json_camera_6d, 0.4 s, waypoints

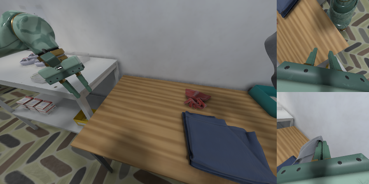R 451 -235 75, -15 -35 92, 70 -70 -15, 3. L -214 -1 358, 33 77 54, -86 48 -16, 37. Base. Head 0 40. Camera 1262, 0 -77 -64
{"right": {"position": [0.451, -0.235, 0.075], "rotation": [-0.702, -0.620, -0.350, 0.696, -0.702, -0.151], "gripper": 0.003}, "left": {"position": [-0.214, -0.001, 0.358], "rotation": [0.385, 0.415, -0.824, -0.861, 0.482, -0.160], "gripper": 0.037}, "base": [0.000, 0.000, 0.000], "head": [-0.002, 0.698]}

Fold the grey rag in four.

{"right": {"position": [0.488, -0.200, 0.142], "rotation": [-0.939, -0.313, -0.145, 0.342, -0.900, -0.271], "gripper": 0.003}, "left": {"position": [-0.214, -0.001, 0.358], "rotation": [0.384, 0.415, -0.825, -0.862, 0.482, -0.158], "gripper": 0.037}, "base": [0.000, 0.000, 0.000], "head": [-0.005, 0.698]}
